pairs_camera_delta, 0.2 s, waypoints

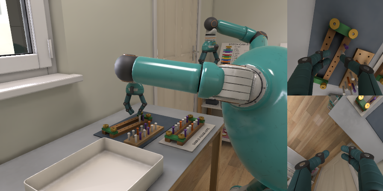R 367 -157 1265, 3 96 27, -97 9 -22, 29, tips 0 -24 145, 12 23 147, -12 23 147. L -40 78 1103, 2 97 26, 93 8 -35, 22, tips 0 20 145, 12 -19 147, -12 -19 147. Base. Camera 445, -2 -96 -27

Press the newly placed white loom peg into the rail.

R: position x=+0 y=+0 z=+0 grip=-1 thumb thumb_x=+0 thumb_y=+1 thumb_z=+0 index index_x=+0 index_y=-1 index_z=-1 middle middle_x=+0 middle_y=-1 middle_z=+0 | L: position x=+0 y=+8 z=+0 rotation rx=+0.0 ry=+0.0 rz=+0.1 grip=+1 thumb thumb_x=+0 thumb_y=+0 thumb_z=+0 index index_x=+0 index_y=+0 index_z=+0 middle middle_x=+0 middle_y=+0 middle_z=+0 | base forward=+0 left=+0 turn_left=+0.0
